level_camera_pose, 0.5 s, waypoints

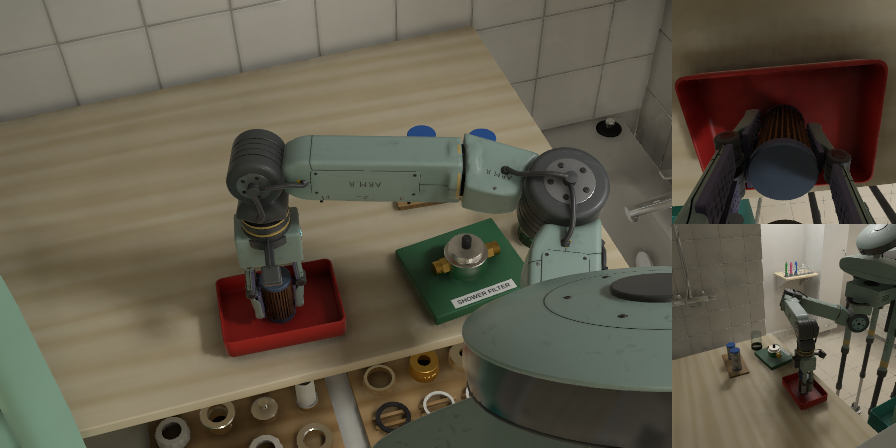R -142 979 800, 0 100 0, 99 0 11, 42. Camera 1021, -4 72 69, 100 6 0
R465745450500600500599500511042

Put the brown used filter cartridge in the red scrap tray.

R465746450500600500599500511055
